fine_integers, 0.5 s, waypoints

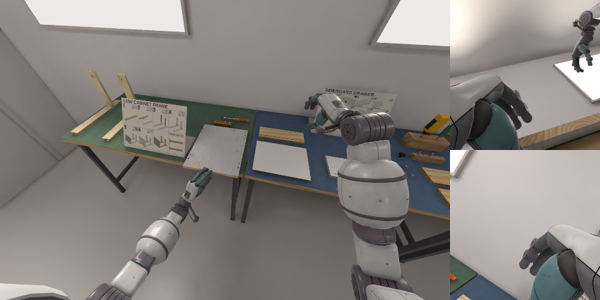R 700 -330 1159, 59 5 -81, 81 -4 59, 60, tips 22 18 153, 34 98 155, 9 98 154. L 634 115 808, 81 -59 1, 0 -1 -100, 43, tips 22 -27 154, 34 -90 155, 9 -89 155. Base. Head 2 46. Camera 126 3 1537, 70 3 -72, 4 -100 0
70031,-32996,115927,19005,18578,6720,6004,2151,1771,15333,3415,9795,15453,885,9836,15435,63440,11466,80807,-8397,16499,-16627,4263,2195,-2651,15366,3412,-8968,15504,875,-8939,15458,0,0,0,364,8016

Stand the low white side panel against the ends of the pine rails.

70027,-33085,115925,19006,18584,6726,5977,2161,1801,15334,3421,9805,15451,887,9918,15462,66867,10791,80807,-8416,16527,-16598,3086,2180,-3660,15120,3335,-8298,15342,873,-8352,15305,25,1,0,369,8016
